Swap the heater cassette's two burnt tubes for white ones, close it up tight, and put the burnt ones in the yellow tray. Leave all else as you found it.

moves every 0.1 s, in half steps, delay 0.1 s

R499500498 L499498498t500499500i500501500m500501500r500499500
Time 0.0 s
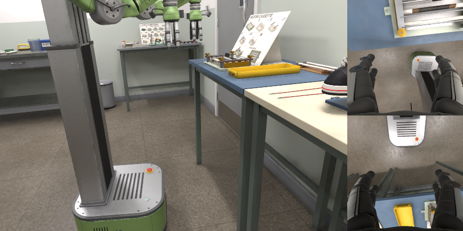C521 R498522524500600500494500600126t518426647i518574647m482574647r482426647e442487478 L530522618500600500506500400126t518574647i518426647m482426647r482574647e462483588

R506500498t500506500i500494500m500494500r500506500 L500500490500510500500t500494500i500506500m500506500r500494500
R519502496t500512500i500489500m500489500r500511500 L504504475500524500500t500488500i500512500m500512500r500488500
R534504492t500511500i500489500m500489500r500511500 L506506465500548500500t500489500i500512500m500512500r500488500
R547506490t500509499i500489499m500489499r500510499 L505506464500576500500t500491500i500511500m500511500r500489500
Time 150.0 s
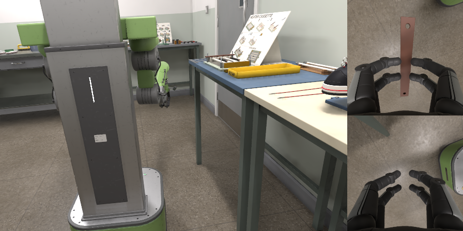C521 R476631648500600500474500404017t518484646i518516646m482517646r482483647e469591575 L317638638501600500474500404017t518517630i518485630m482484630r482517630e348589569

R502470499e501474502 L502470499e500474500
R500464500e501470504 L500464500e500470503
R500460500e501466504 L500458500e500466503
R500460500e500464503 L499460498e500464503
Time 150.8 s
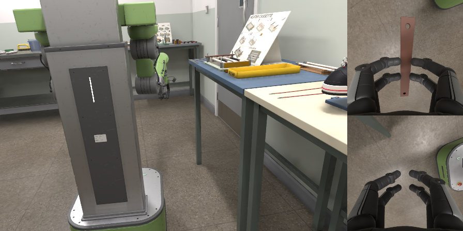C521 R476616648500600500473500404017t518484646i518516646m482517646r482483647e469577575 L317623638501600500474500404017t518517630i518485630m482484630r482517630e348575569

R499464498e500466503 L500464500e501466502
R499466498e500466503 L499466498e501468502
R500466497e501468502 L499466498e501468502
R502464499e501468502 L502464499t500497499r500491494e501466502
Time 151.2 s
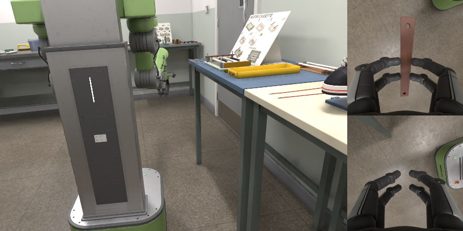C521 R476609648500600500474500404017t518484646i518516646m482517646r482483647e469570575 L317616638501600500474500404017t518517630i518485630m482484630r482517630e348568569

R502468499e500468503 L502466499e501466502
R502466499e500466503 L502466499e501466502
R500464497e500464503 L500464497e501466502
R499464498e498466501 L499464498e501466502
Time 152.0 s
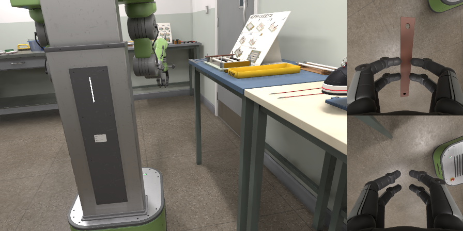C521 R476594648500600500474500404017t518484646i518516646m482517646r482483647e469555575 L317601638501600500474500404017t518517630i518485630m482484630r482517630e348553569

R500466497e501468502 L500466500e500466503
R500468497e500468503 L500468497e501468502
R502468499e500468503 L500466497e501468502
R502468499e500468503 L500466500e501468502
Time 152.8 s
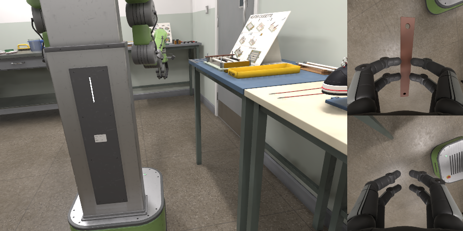C521 R476580648500600500474500404017t518484646i518516646m482517646r482483647e469541575 L317587638501600500474500404017t518517630i518485630m482484630r482517630e348539569

R502468499e501468502 L502466499e501468502
R502468499e500468503 L502466499e500468503
R500468497e500468503 L502466499e500468503
R500466497e500468503 L499468498e500468503
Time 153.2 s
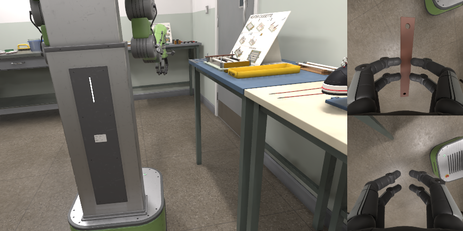C521 R476573648500600500473500404017t518484646i518516646m482517646r482483647e469535575 L317580638501600500474500404017t518517630i518485630m482484630r482517630e348532569

R499466498e500468503 L499468498e500468503
R500468500e500468503 L500468497e501470502
R502468499e500470503 L502466499e500468500
R500468497e501470502 L502468499e501468502
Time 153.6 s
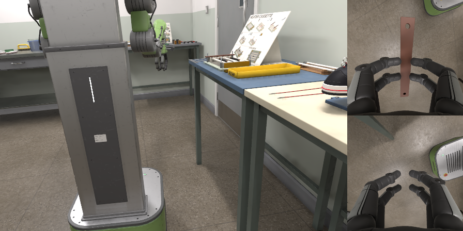C521 R476566648500600500474500404017t518484646i518516646m482517646r482483647e469528575 L317573638501600500474500404017t518517630i518485630m482484630r482517630e348525569

R500470497e500470503 L502468499e501470502
R500470497e500470503 L500468497e501472502
R502470499e500470503 L500468497e500470503
R502470499e500470503 L500470497e501470502
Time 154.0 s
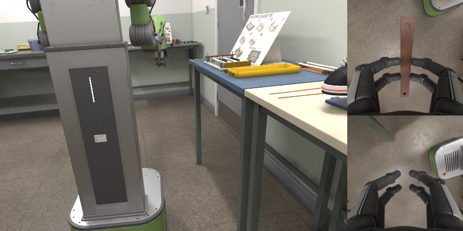C521 R476560648500600500474500404017t518484646i518516646m482517646r482483647e469521575 L317567638501600500474500404017t518517630i518485630m482484630r482517630e348519569

R500468497e500470503 L500468500e500468500
R500468497e500470503 L500468500e500468500
R499468498e500468503 L500466497e500470503
R499466498e500468503 L500468497e501472502
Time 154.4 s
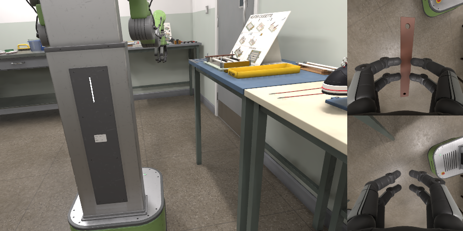C521 R476554648500600500473500404017t518484646i518516646m482517646r482483647e469515575 L317560638501600500474500404017t518517630i518485630m482484630r482517630e348512569

R500470497e500472503 L500470497e500470500
R502470499e500472503 L502470499e501470502
R502470499e500470503 L502470499e500472503
R502470499e500472503 L502470499e500470500
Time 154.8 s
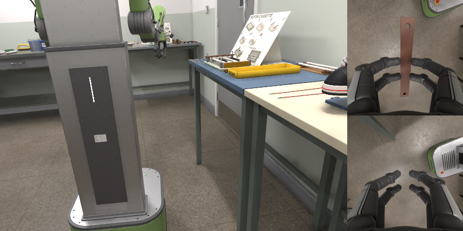C521 R476547649500600500474500404017t518484646i518516646m482517646r482483647e469508575 L317554638501600500474500404017t518517630i518485630m482484630r482517630e348506569

R500470497e500472503 L500468497e500470500
R500468497e500470503 L500468497e500470500
R500470497e500470503 L500470497i500507496r500491495e500470500
R500468497e500470503 L500468497e500470503
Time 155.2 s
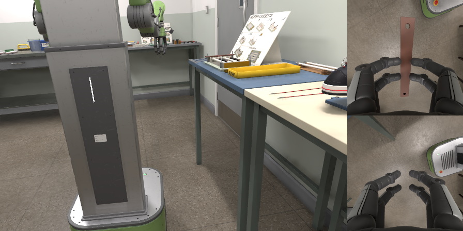C521 R476541648500600500474500404017t518484646i518516646m482517646r482483647e469502575 L317548638501600500474500404017t518517630i518485630m482484630r482517630e348500568

R500470497e500470503 L499470498e500472503
R500472497e501470502 L500470500e500472503
R502472499e501472502 L502470499e500472500
R502474499e501474502 L502474499e500474500
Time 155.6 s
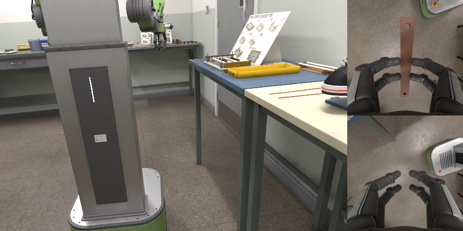C521 R476535648500600500474500404017t518484646i518516646m482517646r482483647e469496575 L317542638501600500474500404017t518517630i518485630m482484630r482517630e348494569

R500480497e500480500 L500482497e500478500
R500488497e500488500 L500488497e500484500
hold
hold
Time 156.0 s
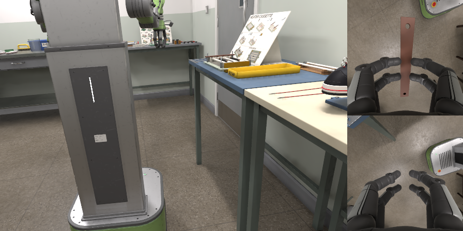C521 R476532648500600500474500404017t518484646i518516646m482517646r482483647e469493575 L317539638501600500474500404017t518517630i518485630m482484630r482517630e348490568

hold
B501499497
B502497490
B503495481
B505492472
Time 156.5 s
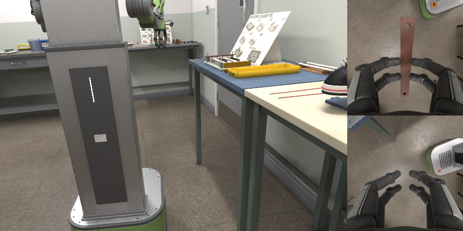C521 R479532648500600500472500404017t518484646i518516646m482517646r482483647e472493574 L320539640501600500472500404017t518517630i518485630m482484630r482517630e351490571

B507490463
B508487455
B509485448
B511483441
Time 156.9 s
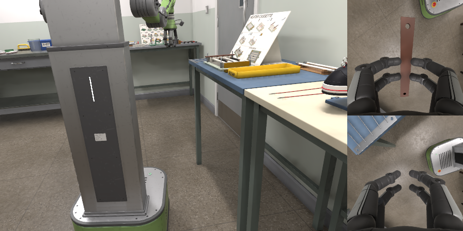C521 R499532643500600500461500408017t518484646i518516646m482517646r482483647e485493570 L340540654501600500461500408017t518517630i518485630m482484630r482517630e364490583

B512482435
B512480429
B513479425
L502496496501500502500 B514477421
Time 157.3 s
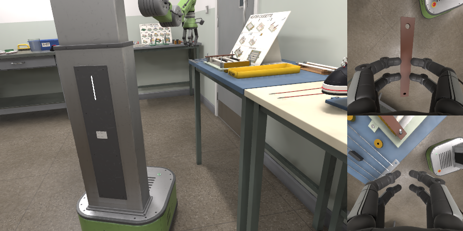C521 R532532630500600500443500418017t518484646i518516646m482517646r482483647e503493561 L378540672501600499443500418017t518517630i518485630m482484630r482517630e388490598

B514477419
Lm500507497 B514476417
B514476418
B514476418
